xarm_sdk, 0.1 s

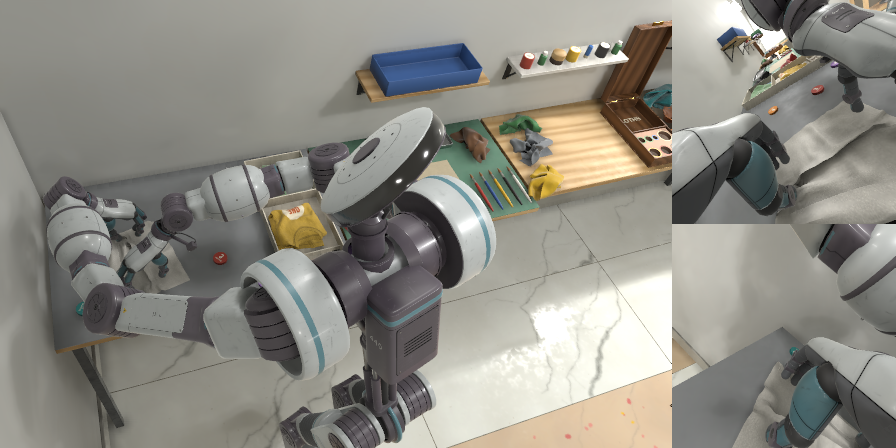R 598 308 44, 1 6 -100, 4 100 6, 75, tips 21 10 153, 30 106 154, 6 106 155. L 779 285 44, -1 -5 -100, 10 99 -5, 36, tips 22 -29 153, 30 -86 155, 6 -86 154. Base. Camera -381 511 1531, 45 -42 -78, -58 -81 10
right.set_servo_cartesian([597.9, 307.7, 43.8, 176.5, 0.4, 177.7])
right.set_gripper_position(538)
right.move_thumb(21.5, 10.0, 153.0)
right.move_index(30.3, 105.8, 154.2)
right.move_middle(5.7, 105.7, 154.8)
left.set_servo_cartesian([779.2, 285.2, 44.1, -177.2, -0.2, 174.5])
left.set_gripper_position(259)
left.move_thumb(21.6, -29.5, 153.0)
left.move_index(30.1, -86.1, 155.0)
left.move_middle(5.7, -86.1, 154.4)
base.move(0.0, 0.0, 0.0)

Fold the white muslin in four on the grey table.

right.set_servo_cartesian([597.9, 307.7, 39.8, 176.5, 0.3, 177.7])
right.set_gripper_position(540)
right.move_thumb(20.8, 9.6, 153.3)
right.move_index(30.2, 105.9, 154.1)
right.move_middle(5.6, 105.7, 154.8)
left.set_servo_cartesian([779.3, 285.2, 40.1, -177.2, -0.2, 174.5])
left.set_gripper_position(258)
left.move_thumb(21.8, -29.6, 153.0)
left.move_index(30.1, -85.9, 155.0)
left.move_middle(5.7, -86.4, 154.6)
base.move(-0.1, 0.1, 0.0)
